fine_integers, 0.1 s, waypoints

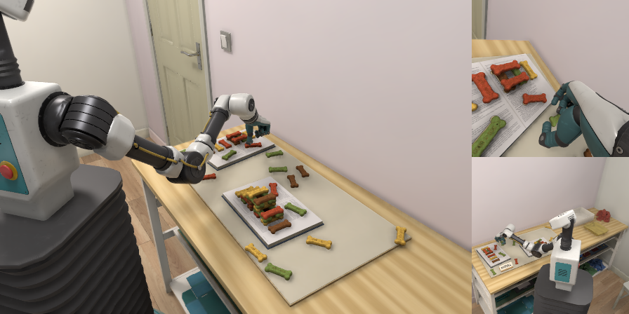R 626 -400 72, 1 0 -100, 97 -25 1, 22, tips 17 19 107, 17 70 108, 6 43 75, -10 40 66, -21 39 59. Base. Camera -569 -729 734, 81 28 -51, 30 -95 -5
62588,-39952,7229,24823,19150,72,2231,1673,1927,10727,1699,6999,10785,583,4317,7489,-980,3984,6630,-2097,3882,5926,0,0,0

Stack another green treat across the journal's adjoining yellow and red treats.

59587,-43574,6307,23829,20420,95,2037,1623,2074,10627,1732,6740,10727,583,4317,7339,-985,3994,6582,-2071,3874,5915,-22,-19,2
